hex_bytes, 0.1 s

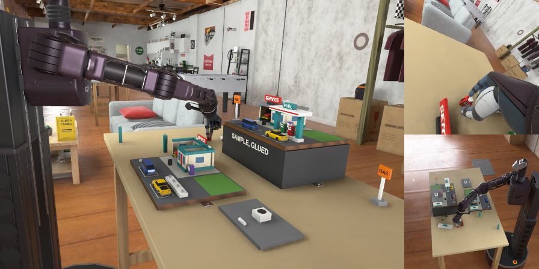R 43 309 1220, 0 100 0, 37 0 93, 15, tips 12 20 105, 13 58 105, 5 37 62, -8 34 56, -18 33 50. Base. Camera 1187, 1 25 97, 100 -3 0

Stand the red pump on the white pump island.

800800800800800800E2E80485B7FA7F97C2800800800800800800800800800800800800800
